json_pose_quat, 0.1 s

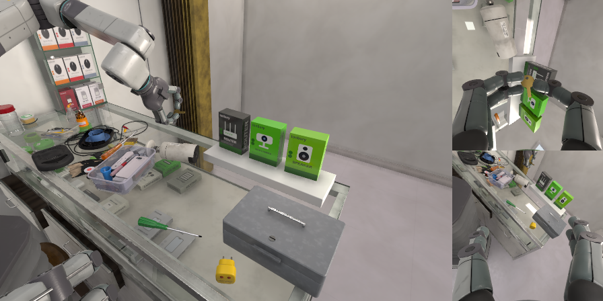R 369 -220 365, 24 83 -51, 91 -1 41, 126, tips 0 -75 146, 12 74 147, -12 74 147. L 475 433 234, 46 50 -74, 46 58 68, 12, tips 0 16 130, 12 -13 132, -12 -13 131. Camera 504 -313 539, 15 84 -52, 98 -17 0
{"right": {"position": [0.369, -0.220, 0.365], "rotation": [0.189, -0.543, -0.679, -0.457], "gripper": 0.126, "thumb": [0.000, -0.075, 0.146], "index": [0.012, 0.074, 0.147], "middle": [-0.012, 0.074, 0.147]}, "left": {"position": [0.475, 0.433, 0.234], "rotation": [0.140, 0.314, 0.877, 0.335], "gripper": 0.012, "thumb": [0.000, 0.016, 0.130], "index": [0.012, -0.013, 0.132], "middle": [-0.012, -0.013, 0.131]}}

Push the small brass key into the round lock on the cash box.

{"right": {"rotation": [0.188, -0.543, -0.679, -0.457]}, "left": {"position": [0.467, 0.439, 0.238], "rotation": [0.167, 0.360, 0.849, 0.348], "gripper": 0.000, "thumb": [0.000, 0.003, 0.121], "index": [0.012, -0.003, 0.126], "middle": [-0.012, -0.002, 0.125]}}
